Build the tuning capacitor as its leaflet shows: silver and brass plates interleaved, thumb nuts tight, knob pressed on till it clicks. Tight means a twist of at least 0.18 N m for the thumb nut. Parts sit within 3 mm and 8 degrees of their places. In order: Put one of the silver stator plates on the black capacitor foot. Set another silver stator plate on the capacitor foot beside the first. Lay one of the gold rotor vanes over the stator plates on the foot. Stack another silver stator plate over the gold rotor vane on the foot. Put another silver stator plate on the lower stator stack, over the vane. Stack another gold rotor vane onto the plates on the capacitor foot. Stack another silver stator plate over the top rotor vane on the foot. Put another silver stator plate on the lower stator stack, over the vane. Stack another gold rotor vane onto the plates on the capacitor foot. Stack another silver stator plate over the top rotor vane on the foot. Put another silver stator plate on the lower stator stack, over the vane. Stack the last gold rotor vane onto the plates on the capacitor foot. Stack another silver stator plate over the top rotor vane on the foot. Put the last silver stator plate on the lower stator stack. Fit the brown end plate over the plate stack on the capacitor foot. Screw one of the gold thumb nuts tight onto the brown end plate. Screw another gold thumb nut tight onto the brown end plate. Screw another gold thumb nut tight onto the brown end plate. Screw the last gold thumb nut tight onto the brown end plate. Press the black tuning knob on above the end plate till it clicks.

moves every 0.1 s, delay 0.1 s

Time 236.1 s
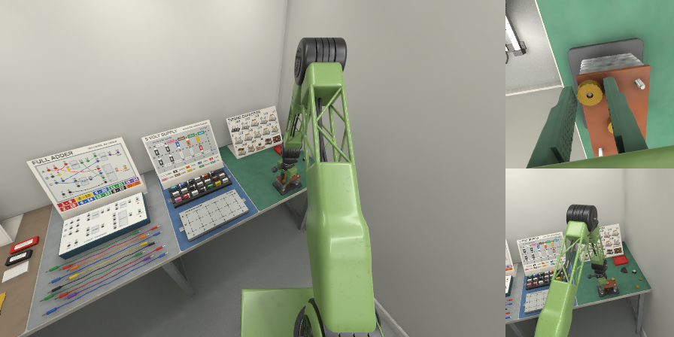C544 R547713441500600500443500582031e547540403 E499544

hold
hold
hold
R500500500500503500500
R500500500500517500494
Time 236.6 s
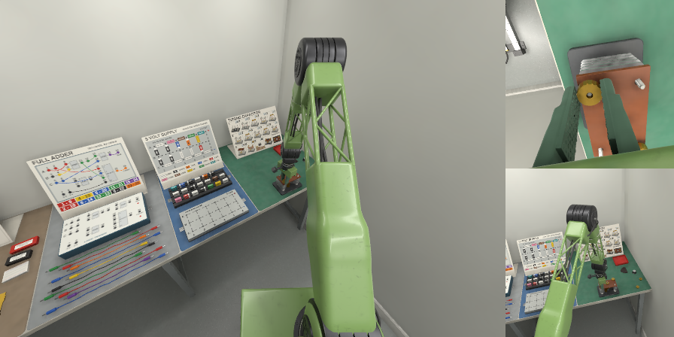C544 R547713441500600500443500582024e547540403 E499544

R500500500500532500500
R500500500500539500500
R500500500500540500500
R500500500500540500500
R500500500500541500500
